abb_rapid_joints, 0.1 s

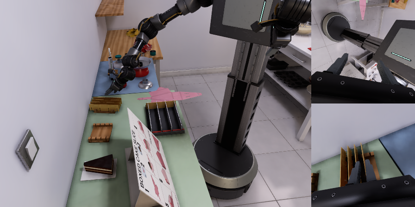R joints 39 52 -76 64 -14 -49 -54, 558 -630 95, 43 -59 -68, -80 -60 1, 14. L joints 122 39 -110 108 -71 68 -74, 376 202 567, -61 -35 -71, -61 -35 70, 80. Torso joints 915. Base. Camera 1207 405 851, -59 -55 -59, -67 74 -3
T_ROB_R: MoveAbsJ [39.5,51.8,-76.3,63.6,-14.1,-48.9,-54.4], vmax, fine, tool0;
T_ROB_R: g_MoveTo 13.7;
T_ROB_L: MoveAbsJ [122.1,38.7,-110.0,108.4,-70.8,67.7,-73.8], vmax, fine, tool0;
T_ROB_L: g_MoveTo 80.1;
Set_torso [914.8];
Set_base [0.0,0.0,0.0];

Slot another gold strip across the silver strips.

T_ROB_R: MoveAbsJ [40.0,49.9,-76.9,58.6,-12.9,-45.8,-55.5], vmax, fine, tool0;
T_ROB_L: MoveAbsJ [122.1,38.8,-110.0,108.5,-70.8,67.7,-73.7], vmax, fine, tool0;
Set_base [0.2,0.0,0.0];
